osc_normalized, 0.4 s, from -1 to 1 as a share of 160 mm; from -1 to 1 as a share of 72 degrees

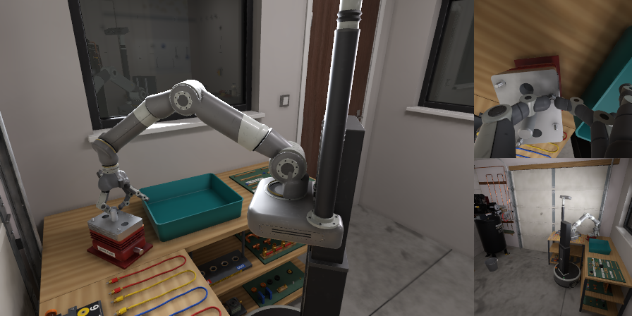R 735 38 155, 0 0 -100, -37 -93 0, 5, tips 0 -17 158, 30 120 161, 0 12 160, -30 118 163. Base. Camera 9 858 753, 24 -90 -35, -97 -25 0

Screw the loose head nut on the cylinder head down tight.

[-0.006, 0.004, -0.003, 0.002, -0.001, -0.543, 1.00, 0.000, 0.002, 0.001, 0.000, -0.044, 0.033, 0.000, 0.001, 0.001, 0.000, -0.044, 0.031, 0.000, 0.000, 0.000]
